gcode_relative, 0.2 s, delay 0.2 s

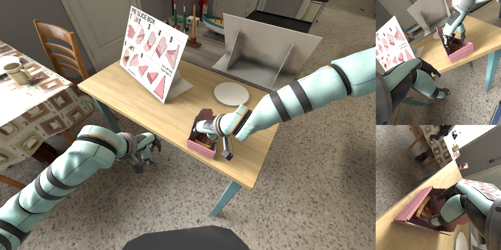R 457 -109 67, 19 -14 -97, 59 81 0, 30, tips 12 10 104, 13 69 106, 5 36 62. L 380 58 104, -12 -21 -97, -92 40 3, 22, tips 13 -15 105, 13 -63 105, 5 -37 62. Base. Head -6 45. Camera 140 -9 557, 61 -7 -79, -10 -99 1

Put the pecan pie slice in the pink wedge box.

T1 G91 G1 X-4.1 Y3.1 Z0.8 A3.6 B4.8 C0.2 S30.5
T2 G91 G1 X-0.1 Y-0.3 Z0.1 A0.0 B0.0 C0.0 S22.1
